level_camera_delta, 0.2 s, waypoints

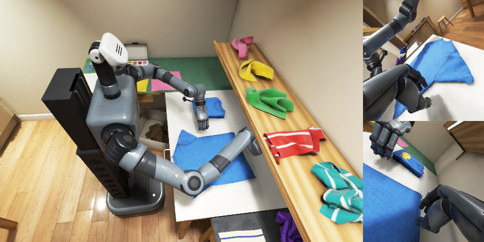R 380 861 553, 6 99 12, 9 -12 99, 19, tips 17 29 124, 25 65 124, 6 65 125, -14 65 121. L 161 858 677, 13 99 -7, -17 9 98, 26, tips 17 -26 124, 25 -68 125, 6 -69 125, -14 -68 121. Base. Camera 1721, 4 77 64, 100 -5 0

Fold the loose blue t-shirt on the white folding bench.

R500500530496498500500t500500500i500500500m500500500r500500500 L480500490502501504501t500501500i500500500m500501500r500500500 B501500499
